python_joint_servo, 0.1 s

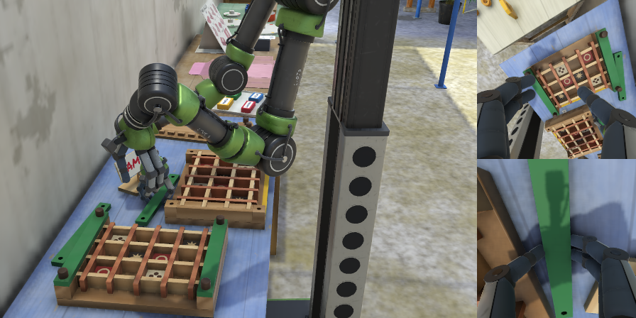R joints -16 20 50 20 -105 31, 471 -68 18, 0 -1 -100, 96 -27 0, 30, tips 0 -22 144, 12 25 146, -12 25 146. L joints 35 8 126 43 -113 128, 440 391 350, 3 2 -100, 76 -64 1, 59, tips 0 39 146, 12 -38 147, -12 -38 147. Torso joints 809. Base. Camera 261 1351 914, -3 -88 -47, -100 3 1
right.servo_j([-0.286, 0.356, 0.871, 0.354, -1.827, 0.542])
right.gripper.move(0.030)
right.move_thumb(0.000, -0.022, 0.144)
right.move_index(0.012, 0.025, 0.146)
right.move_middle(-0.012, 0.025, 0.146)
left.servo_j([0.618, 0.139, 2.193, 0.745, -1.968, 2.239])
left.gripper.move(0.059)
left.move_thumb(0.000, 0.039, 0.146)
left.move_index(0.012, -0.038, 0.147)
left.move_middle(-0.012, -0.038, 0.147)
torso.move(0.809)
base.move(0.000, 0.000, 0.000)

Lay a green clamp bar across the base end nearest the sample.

right.servo_j([-0.283, 0.300, 1.030, 0.366, -1.905, 0.568])
right.gripper.move(0.015)
right.move_thumb(0.000, 0.007, 0.130)
right.move_index(0.012, -0.001, 0.136)
right.move_middle(-0.012, -0.002, 0.136)
left.servo_j([0.618, 0.138, 2.195, 0.746, -1.969, 2.239])
left.gripper.move(0.060)
left.move_index(0.012, -0.039, 0.147)
left.move_middle(-0.012, -0.039, 0.147)
